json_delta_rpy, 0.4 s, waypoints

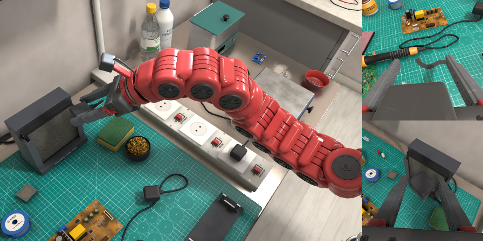R 790 -362 219, 76 -18 -62, -23 -97 0, 52. L 681 14 80, 48 -66 -58, -83 -56 -4, 80. Camera 685 90 750, -16 -61 -78, -99 12 11

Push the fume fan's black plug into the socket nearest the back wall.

{"right": {"position": {"x": -60.4, "y": -165.8, "z": -33.6}, "rotation": {"roll": 0.4, "pitch": 0.0, "yaw": 7.8}, "grip": 0.54}, "left": {"position": {"x": -0.4, "y": 0.3, "z": 0.0}}}
